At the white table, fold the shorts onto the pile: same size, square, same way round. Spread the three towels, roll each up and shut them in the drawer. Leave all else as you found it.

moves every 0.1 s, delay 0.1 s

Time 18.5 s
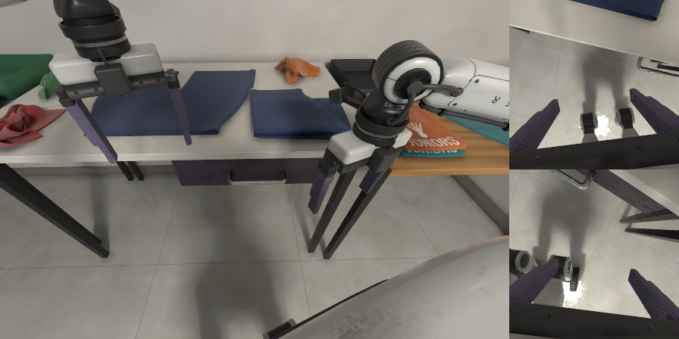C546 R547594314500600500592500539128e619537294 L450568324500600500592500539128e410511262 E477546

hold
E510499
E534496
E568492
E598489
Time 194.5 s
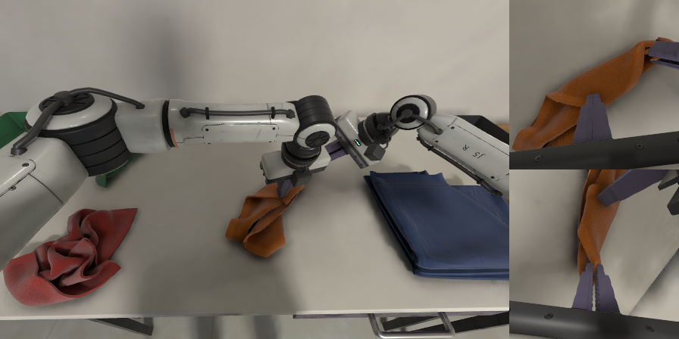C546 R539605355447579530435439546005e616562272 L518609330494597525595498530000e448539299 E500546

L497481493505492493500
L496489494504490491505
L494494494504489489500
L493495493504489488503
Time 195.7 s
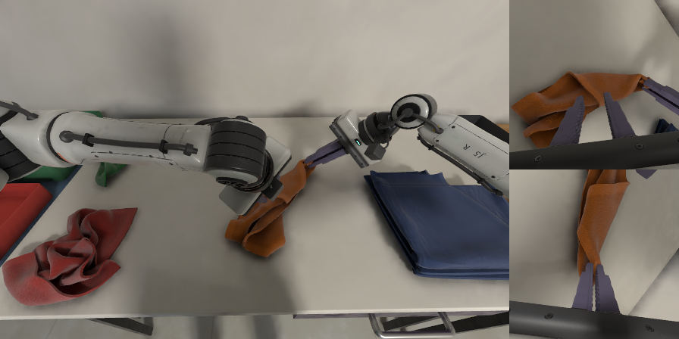C546 R539605355447579530435439546005e616562272 L507597322522584550558448563036e417542296 E500546

L485499494504489488500e478520490
L484499494504489489500e479525489
L486500495503491491500e484524489
L490500497502493493500e489518491
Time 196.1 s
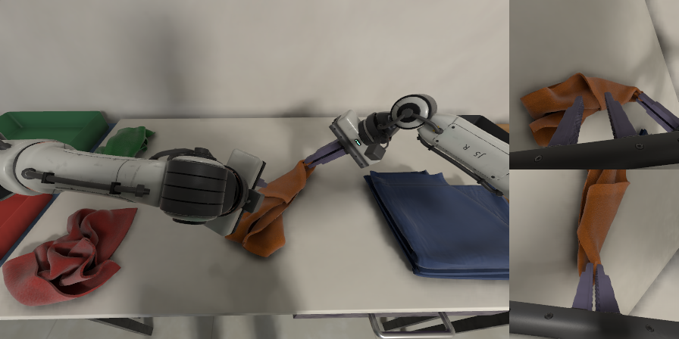C546 R539605355447579530435439546005e616562272 L501596319527576559536436567039e408552291 E500546

L495501499e494510495
hold
L500500500
hold
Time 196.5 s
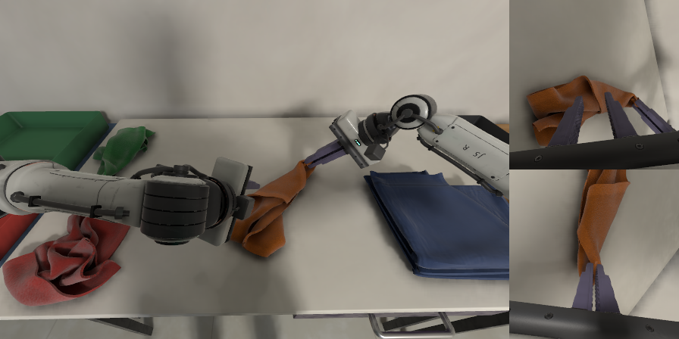C546 R539605355447579530435439546005e616562272 L499597319528574561530433568039e406554290 E500546

L500500501
L502503504501500499500e501507498
L504507508502500499500e501514497
L505511511503500499500e502520495
L506512513504500499500e502524493
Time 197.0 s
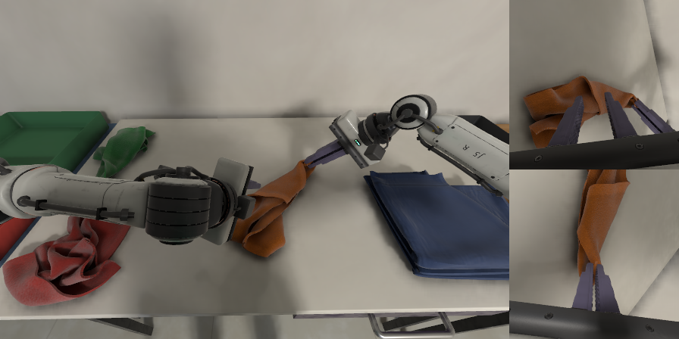C546 R539605355447579530435439546005e616562272 L500598320528573562530432567039e407557289 E500546

L507513514505500498500e502526491
L507513514504500498500e502527490
L506515514503500499500e504525490
L506516513e505522491
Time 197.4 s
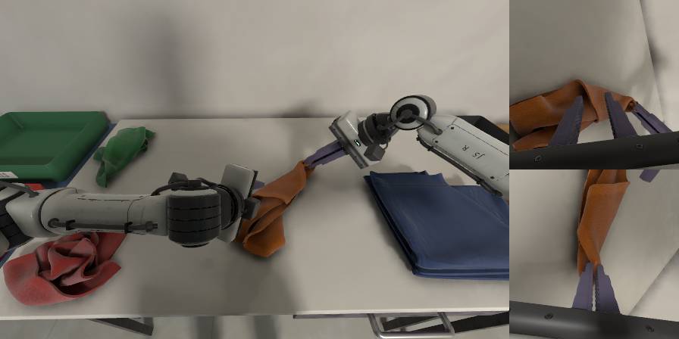C546 R539605355447579530435439546005e616562272 L502604326530569566528428563039e408568286 E500546

L506514514e506520492
L506511514e507518493
L505506512e506511496
L505502509e504503500
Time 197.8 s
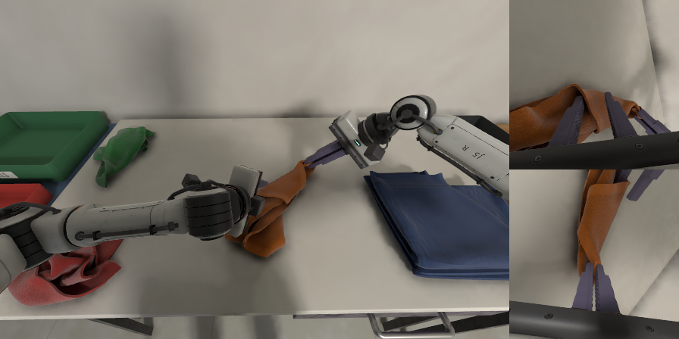C546 R539605355447579530435439546005e616562272 L505610333530568567528427562039e412578282 E500546

L503500505
hold
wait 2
L499501500500500500497
L499502499
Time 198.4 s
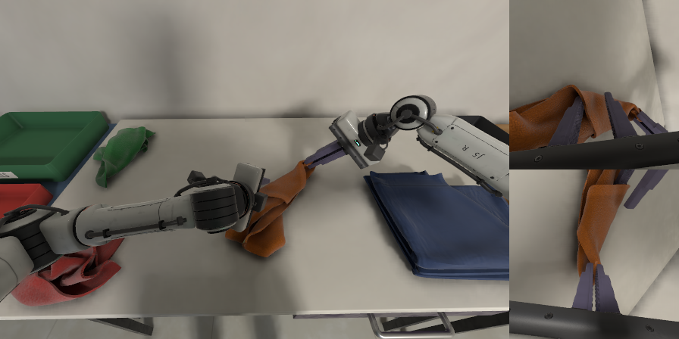C546 R539605355447579530435439546005e616563272 L506611335530568567528427562039e412578282 E500546

L499503498
L499503497500500500497
L499503497
L499503498500500500497
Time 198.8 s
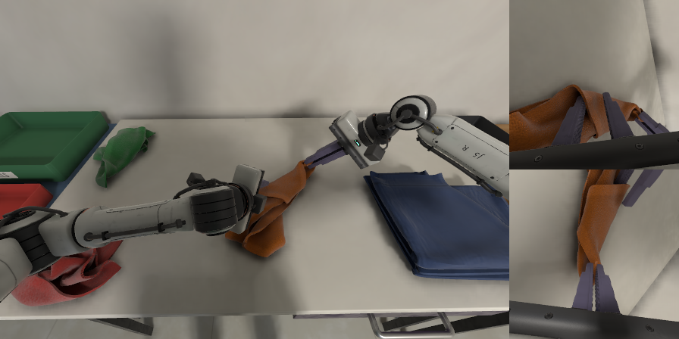C546 R539605355447579530435439546005e616563272 L506611334530568567528427562033e412578282 E500546

hold
L500502499499500500497
hold
L500501499500500500497
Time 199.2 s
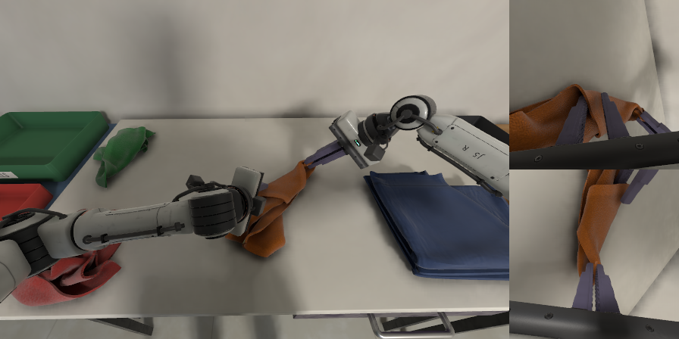C546 R539605355447579530435439546005e616563272 L506612334530568567528427562027e412579281 E500546

hold
L500500500500500500497
hold
L500500501500500500497
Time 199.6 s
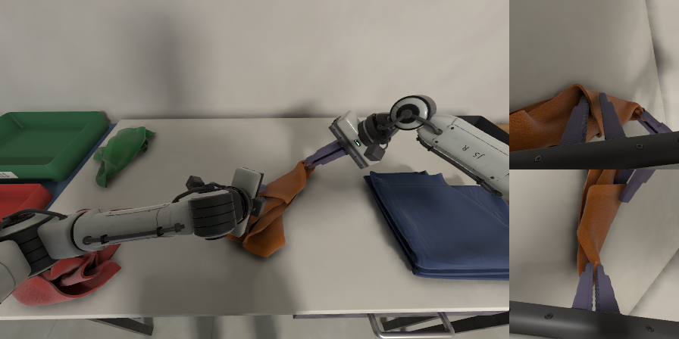C546 R539605355447579530435439546005e616563272 L506612333530568567528427562021e412579281 E500546

hold
L500499500500500500497
hold
L500500500500500500497
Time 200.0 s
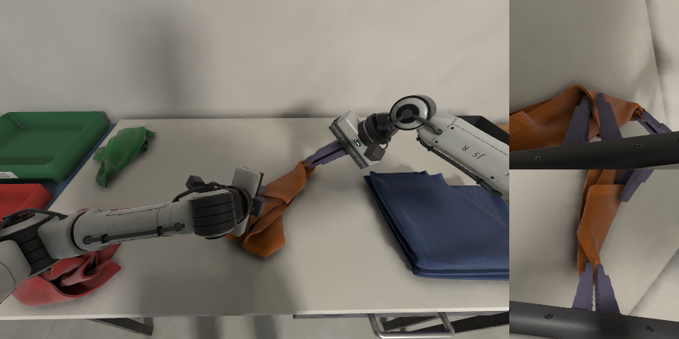C546 R539605355447579530435439546005e616563272 L505612333530568567528427562015e412579281 E500546

hold
L500500500500500500497
hold
L500500500500500500497
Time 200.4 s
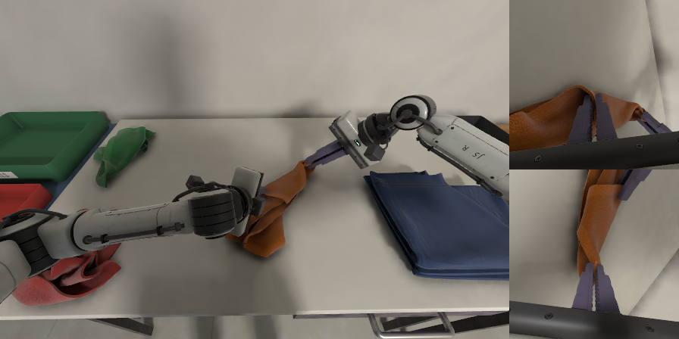C546 R539605355447579530435439546005e616563272 L505612334530568567528427562007e412579281 E500546

hold
hold
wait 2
R500493499502498498500 L499491501500502500500
R500486498503495494500 L498481502500504500500
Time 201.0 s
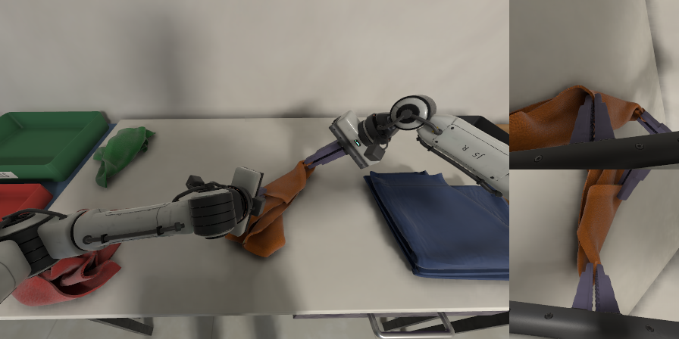C546 R539605355447579530435439546005e616562272 L505612333530568567528427562003e411578281 E500546

R500479496505491491500 L496473504500506500500e488482506
R499476495506489489500 L495469506500508500500e485478506
R499475496506489489500 L494468507500508500500e485479504
R498475496506488490500 L493470507501508499500e484480501
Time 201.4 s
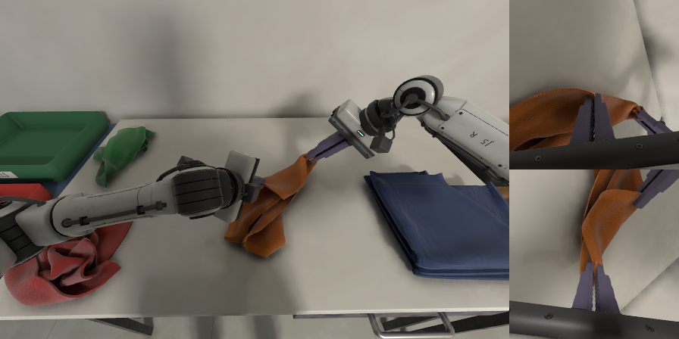C546 R539597353453583530424445534005e615558274 L504602335536568564533427560003e407572283 E500546

R498476496506487490500 L492472507501508499500
R496477496506487490500 L492473507501508499500
R495478496506487491500 L491475508501508499500
R494479496506487491500 L490477508501508500500
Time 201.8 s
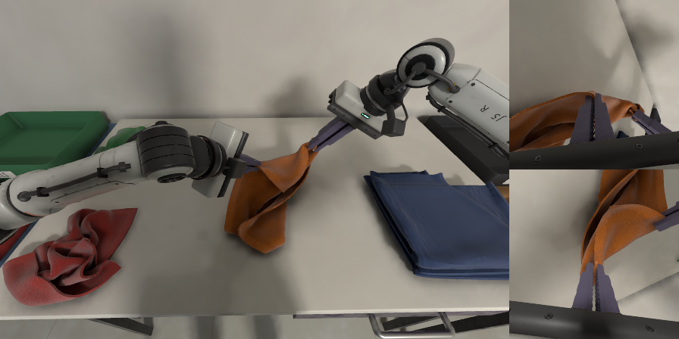C546 R538586352461587530412455514005e613552279 L501589338544567560539426554003e400564283 E500546

R494479497507487491500 L489477508501508500500
R494478497507487491500 L489477508501508499500
R493477497506487491500 L490476508501508499500
R492477497506488491500 L489476508501507499500
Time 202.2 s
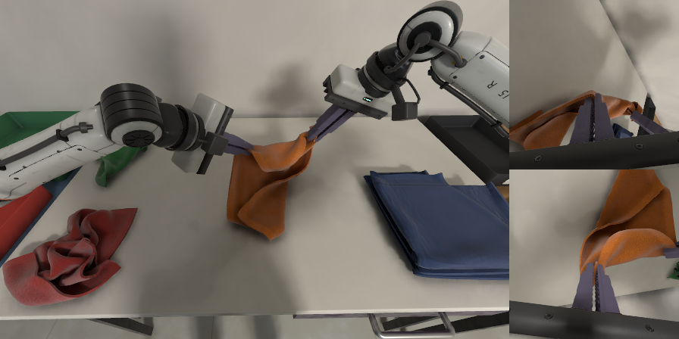C546 R536577350466589532406467492005e610546282 L496579341551566555545425548003e394558281 E500546

R493477498506488491500 L489475508501507499500e490485496
R493475498507487491500 L490474507501508499500
R493474499507487491500 L491472507501507499500
R494473500506487490500 L491471507501505499500
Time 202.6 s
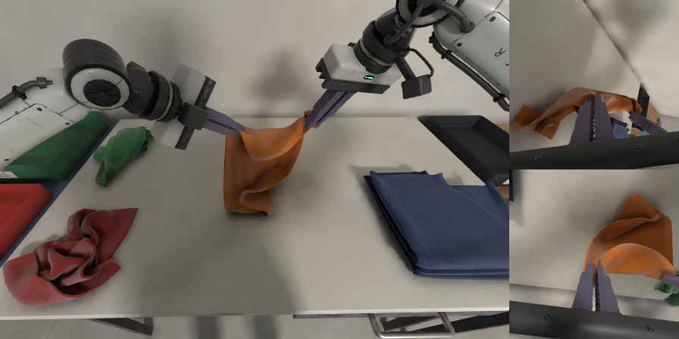C546 R532565349473590535406484469005e605538287 L491566345559564549549423541003e390551279 E500546

R494471501506487491500 L491470507501504499500
R494470500506487491500 L491469506501503499500
R494468500506487491500 L492468505502503499500
R493467500506487491500 L492466506502503498500
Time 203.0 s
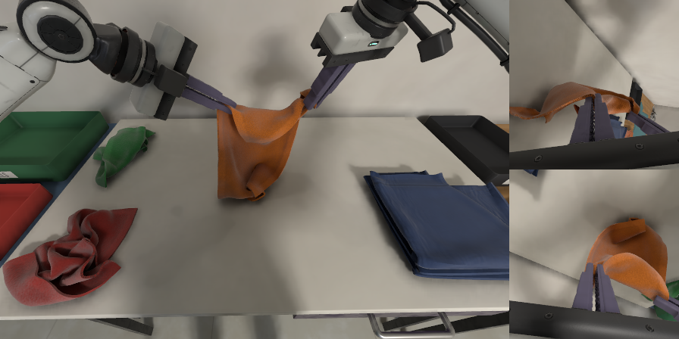C546 R530554349478590538412499452005e600531289 L488555348562563547550422538003e390547280 E500546

R493466500506487491500 L492465506501503498500
R493466500506487491500 L492465506501503498500
R494465500506487491500e488469498 L493464505501503499500
R494464500506487491500e489467495 L492463505502503499500
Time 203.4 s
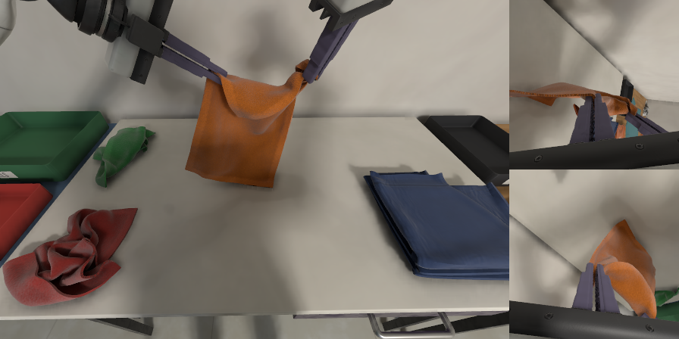C546 R527539349482589542424515437005e594521291 L484540350566560545550420534003e391542282 E500546

R494462500506487491500e487468494 L492461505502503498500
R493463500506487491500e487468492 L493462505501503498500
R495469500505489493500e489474493 L494469504501502499500
R497478500504492495500 L496478502
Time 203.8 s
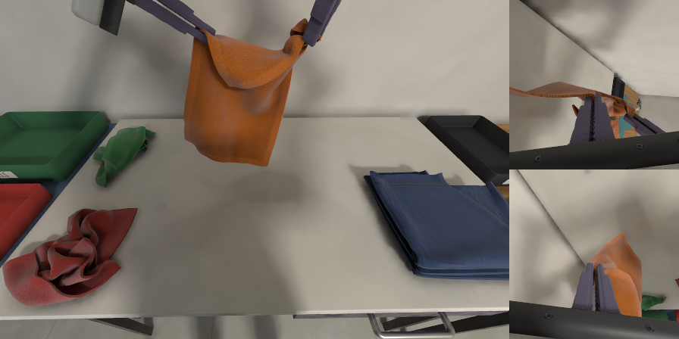C546 R524523349486587546441530425005e588507288 L481523352570558542549418530003e394535284 E500546

R498489500 L498488501
hold
R500500501500500500500
hold
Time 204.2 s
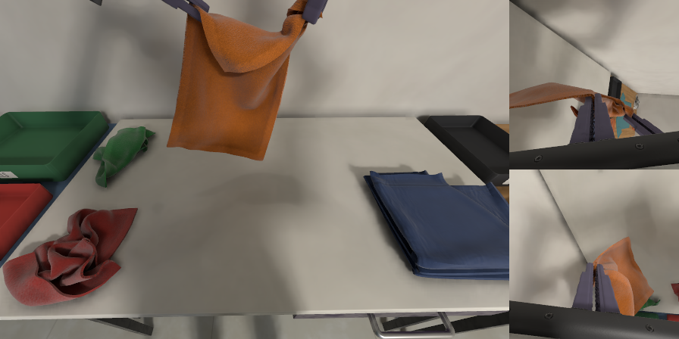C546 R523517349486586548448535422005e586503287 L480517353570557542549418529003e396531285 E500546

R500500500
hold
L500500500500501500500
hold
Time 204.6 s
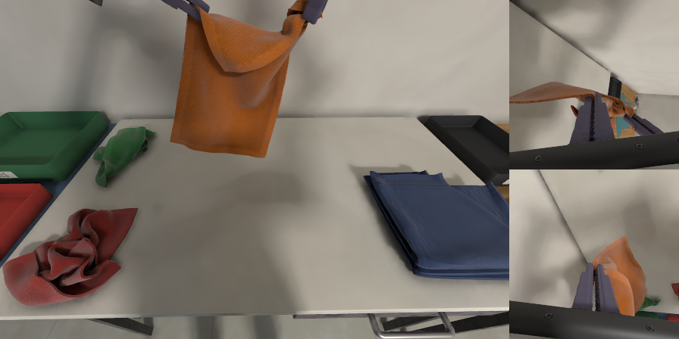C546 R523517349486587548448535422005e586503287 L480517353570557542549418529003e396531285 E500546

E500498
E500485
E500463
E500445
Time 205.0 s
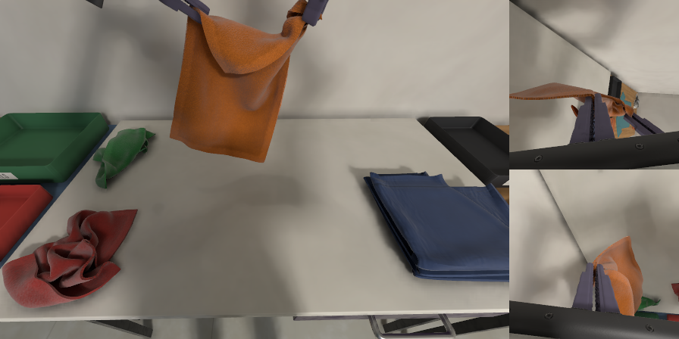C544 R523518349486587548448535422005e586503287 L480518352570557542549418529003e396532285 E500544

E500445
E500463
hold
hold
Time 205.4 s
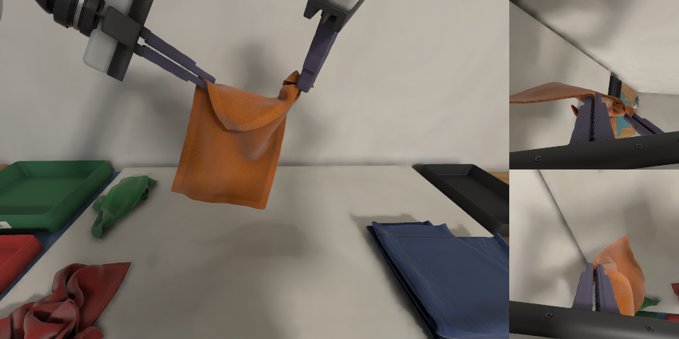C533 R523523347486587548448535422005e586508286 L479523351570557542549418529003e396537283 E500533

hold
hold
hold
hold
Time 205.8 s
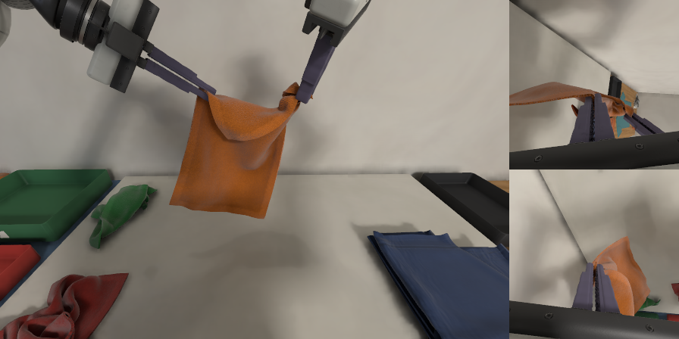C531 R523523347486587548448535422005e586509285 L479523351570557542549418529003e396537283 E500532

hold
hold
hold
hold
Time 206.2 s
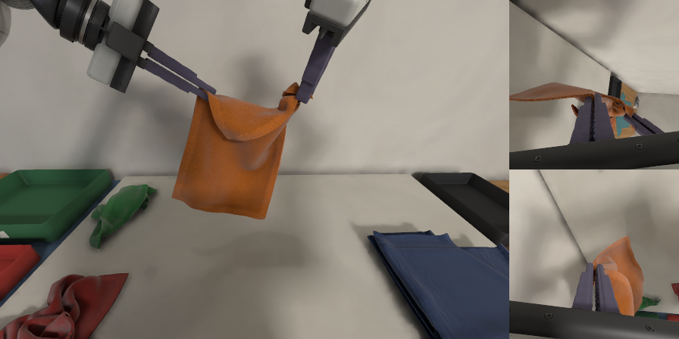C531 R523523347486587548448535422005e586509285 L479523351570557542549418529003e396537283 E500532

hold
hold
hold
hold
